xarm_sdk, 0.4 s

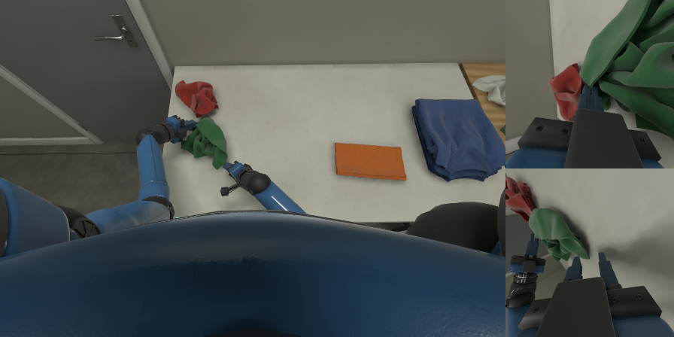R 403 92 867, 50 50 -71, -50 -51 -71, 33. L 607 256 881, 64 -50 -58, -54 24 -80, 2. Base. Head 0 69. Camera 86 0 1700, 36 0 -93, 0 -100 0
right.set_servo_cartesian([403.0, 91.6, 866.7, -135.0, -0.2, -44.6])
right.set_gripper_position(301)
left.set_servo_cartesian([607.2, 256.3, 880.7, -126.0, -6.6, -123.1])
left.set_gripper_position(21)
base.move(0.0, 0.0, 0.0)
head.move(-0.1, 68.8)

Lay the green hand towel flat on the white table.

right.set_servo_cartesian([402.9, 91.6, 866.8, -135.0, -0.2, -44.6])
left.set_servo_cartesian([605.0, 256.4, 896.5, -125.9, -6.5, -123.1])
left.set_gripper_position(0)
base.move(0.0, 0.1, 0.0)
